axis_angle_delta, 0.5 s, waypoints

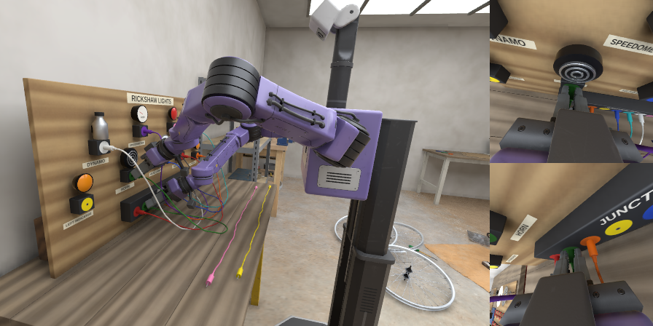R 650 109 82, 78 35 -52, -1 -82 -58, 14. L 660 160 212, 77 -1 -64, -2 -100 0, 13. Base. Camera 191 827 435, 17 -96 -22, -98 -19 6

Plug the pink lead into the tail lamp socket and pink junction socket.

right position: -1.1 -0.3 0.4; rotation: 0.00 0.67 -0.74 0.6; gripper: 1.9
left position: -1.0 0.1 0.3; rotation: 0.63 0.75 0.20 0.2; gripper: 1.9
base: 0.0 0.0 0.0
